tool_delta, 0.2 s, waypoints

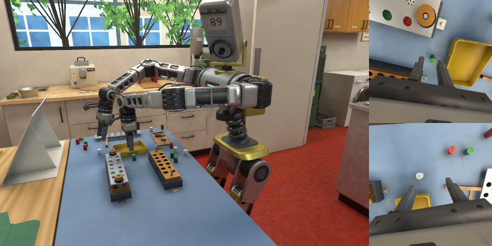R -413 429 1121, -20 97 -13, -54 0 84, 68. L -246 436 1004, 0 100 -1, -40 1 92, 30. Base. Camera 513, 0 31 95, 100 1 0

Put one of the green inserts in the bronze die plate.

R536571509491505532500 L499508502499500500500
